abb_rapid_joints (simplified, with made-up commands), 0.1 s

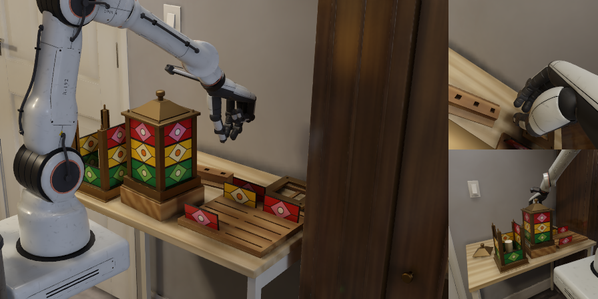R joints 0 6 116 9 20 -23, 650 38 175, 6 2 -100, 99 10 6, 9, tips 21 51 176, 33 81 178, 9 82 178, -14 58 93, -31 55 84. Torso joints 477. Base. Camera -649 -1172 850, 68 63 -38, 69 -73 1
MoveAbsJ [0.2,6.1,116.5,9.0,20.4,-22.7], v10, fine, tool0;
g_MoveTo 9.3;
Set_thumb [21.0,51.1,176.4];
Set_index [33.4,81.4,178.0];
Set_middle [9.3,82.0,178.1];
Set_ring [-13.9,57.6,93.4];
Set_little [-30.6,55.4,84.5];
Set_torso [477.5];
Set_base [0.0,0.0,0.0];

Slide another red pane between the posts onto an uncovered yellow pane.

MoveAbsJ [6.6,8.0,118.9,27.3,17.6,-44.3], v800, fine, tool0;
g_MoveTo 9.4;
Set_thumb [21.1,51.0,176.4];
Set_index [33.4,81.1,178.0];
Set_ring [-13.9,57.6,93.5];
Set_little [-30.3,55.5,84.4];
Set_base [0.0,-0.1,0.0];
